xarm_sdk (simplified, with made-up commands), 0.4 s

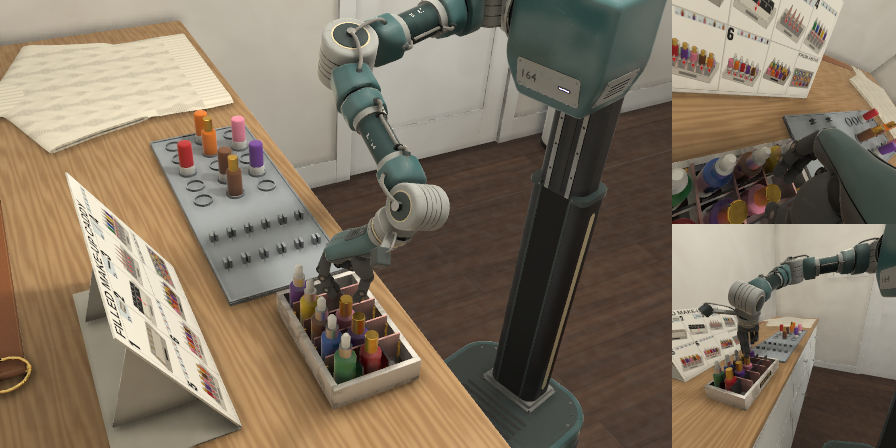R 562 8 122, -1 0 -100, 45 -89 0, 27, tips 15 26 124, 23 67 125, 6 68 126, -10 40 66, -22 39 60. Base. Camera 1141 661 913, -52 -61 -60, -77 64 2
arm.set_servo_cartesian([561.8, 8.4, 121.6, -179.8, 0.8, 26.9])
arm.set_gripper_position(235)
arm.move_thumb(15.2, 25.9, 124.4)
arm.move_index(23.4, 67.1, 125.5)
arm.move_middle(6.5, 67.7, 125.6)
arm.move_ring(-10.1, 40.1, 65.6)
arm.move_little(-21.7, 39.4, 59.6)
base.move(0.0, 0.0, 0.0)

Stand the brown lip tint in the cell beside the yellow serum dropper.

arm.set_servo_cartesian([548.2, -66.3, 165.2, -179.8, 0.8, 26.9])
arm.set_gripper_position(232)
arm.move_thumb(15.4, 26.3, 124.4)
arm.move_index(23.3, 67.0, 125.5)
arm.move_ring(-10.1, 40.1, 66.0)
arm.move_little(-21.4, 39.5, 59.5)
base.move(-0.2, -0.1, 0.0)
